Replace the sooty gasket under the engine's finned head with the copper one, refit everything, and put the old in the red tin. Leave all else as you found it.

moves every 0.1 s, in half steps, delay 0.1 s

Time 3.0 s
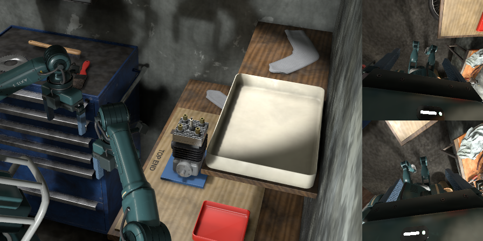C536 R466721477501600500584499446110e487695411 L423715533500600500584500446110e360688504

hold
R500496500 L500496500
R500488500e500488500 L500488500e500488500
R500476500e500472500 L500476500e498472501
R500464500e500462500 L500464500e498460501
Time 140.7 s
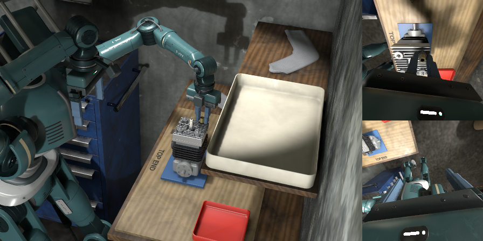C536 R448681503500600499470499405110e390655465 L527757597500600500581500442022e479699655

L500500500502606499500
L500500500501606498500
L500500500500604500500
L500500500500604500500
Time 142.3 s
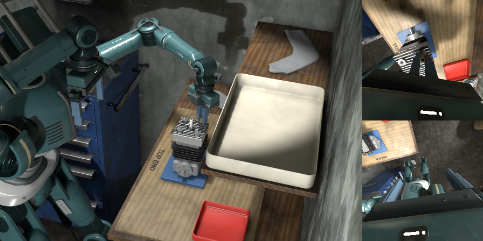C536 R448681503500600499470499405110e390655465 L527756597500600501571500430013e479699654

L500500500498394501500e498490499
L500500500498410501510
L500500500498482501509
L500500500498560501500
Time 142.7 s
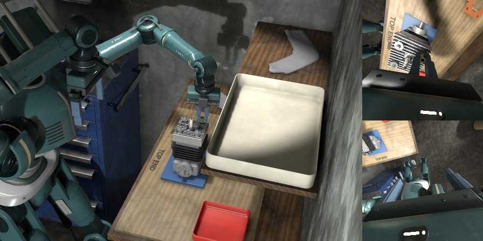C536 R448681503500600499470499405110e390655465 L527756597500600501600500498013e479697654

L500500500498598499500
L500502500499606498500e501508504
L500500500502606499500
L500500500502604499500
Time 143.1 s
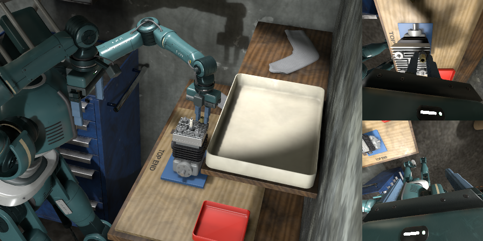C536 R448681503500600499470499405110e390655465 L527756597500600500581500442022e479699655

L502500499500606500500e502506499
L500500500500604500500
L500500500500604500500
L500500500500606500500e501506502
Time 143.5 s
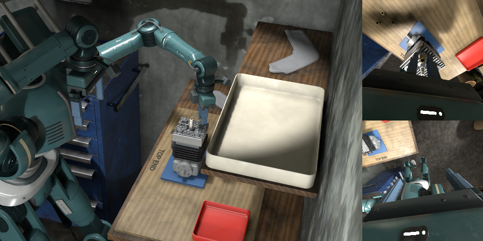C536 R448681503500600499470499405110e390655465 L527756597500600500516500401022e479701655

L500500500501604498500
L500500500501590498478
L500500500500518500500
L500500500499438502500e499492498
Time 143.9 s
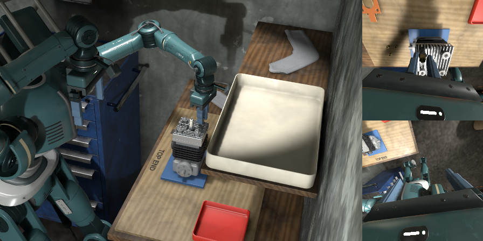C536 R448681503500600499470499405110e390655465 L527756597500600500444500417019e480702655

L500500500500402500500
L500500500500396500500
L500500500499396502500
L500500500498394501500e498490499
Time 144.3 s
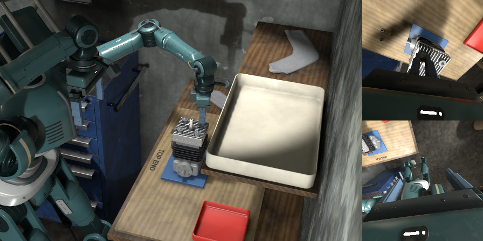C536 R448681503500600499470499405110e390654465 L527756597500600500500500400013e479701655

L500500500498394501500
L500500500498396501500
L500500500496396501500
L500500500496394501500e496490501
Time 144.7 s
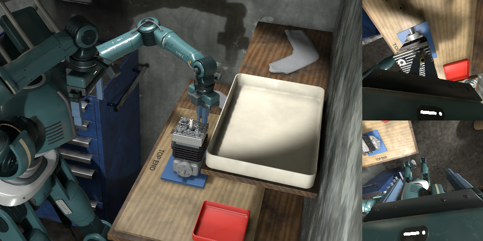C536 R448681503500600499470499405110e390655465 L527756597500600501571501430013e479699654

L500500500498394501500
L500500500498408501510
L500500500498484501509
L500500500498562499500
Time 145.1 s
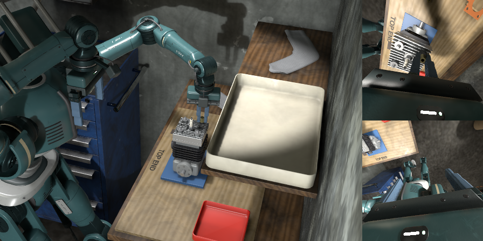C536 R448681503500600499470499405110e390655465 L527756597500600501600500498013e479697654

L500500500499598498500e501504502
L500500500502604499500
L500500500502606499500
L502500499500604500500
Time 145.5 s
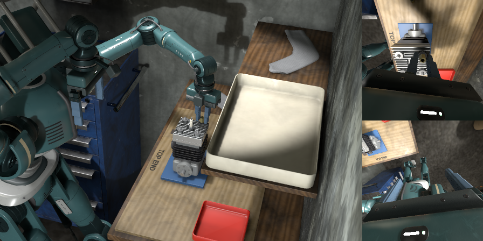C536 R448681503500600499470499405110e390655465 L527756597500600500581500442022e479699654

L500500500500604500500e501506502
L500500500500604500500
L500500500500606500500
L500500500501604498500e501506502
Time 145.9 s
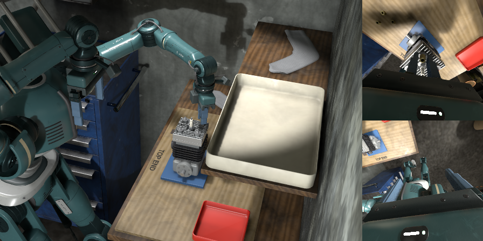C536 R448681503500600499470499405110e390655465 L527756597500600500516500401022e479701655

L500500500501606498500
L500500500500592500478
L500500500500518500500e500500500
L500498500500438500500
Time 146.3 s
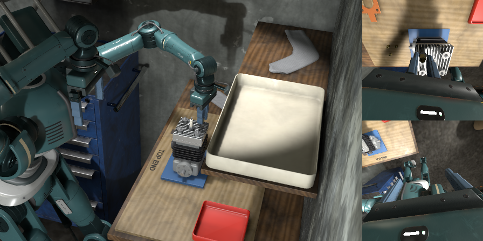C536 R448681503500600499470499405110e390655465 L527756597500600500444500417017e480702655

L500498500500402500500
L500498500498394501500e498488499
L500496500498394501500
L500496500499396502500
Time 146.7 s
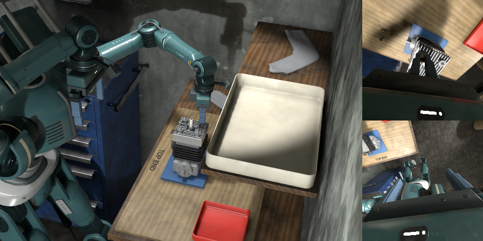C536 R448681503500600499470499405110e390655465 L527756597500600500501500400013e479701655

L500496500498394501500
L500496500498396501500e498488499
L500494500498396501500
L500494500498396501500
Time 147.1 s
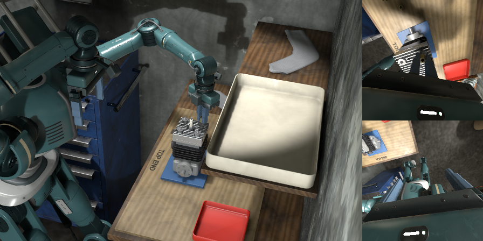C536 R448681503500600499470499405110e390655465 L527756597500600500572500431013e479699654

L500498500498394501500
L500500500500400500500e497488497
L500500500501440502500
L500500500500480500500
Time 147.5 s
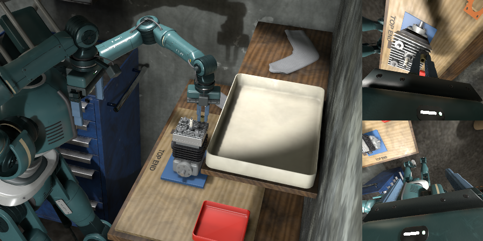C536 R448681503500600499470499405110e390655465 L527755597500600500600500501013e478697654

hold
L500500500500500500500
L499496502
L495474514
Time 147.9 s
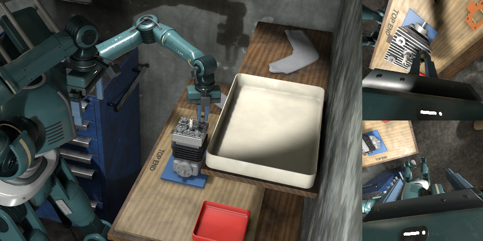C536 R448681503500600499470499405110e390655465 L527755597500600500600500510013e478697654

L491460529500498500500
L485492554500486500500
L480540573500474500500
L480572575500470500500
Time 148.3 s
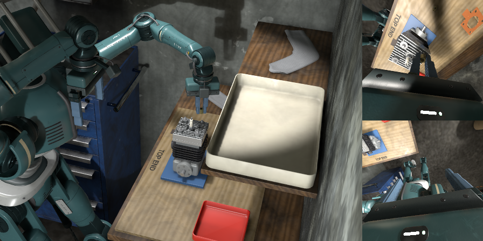C536 R448681503500600499470499405110e390655465 L525751603500600500599500514013e475696659

L482584567501468502500
L483588560501468502500e473532538
L484590558500468500500
L484588558499468498500
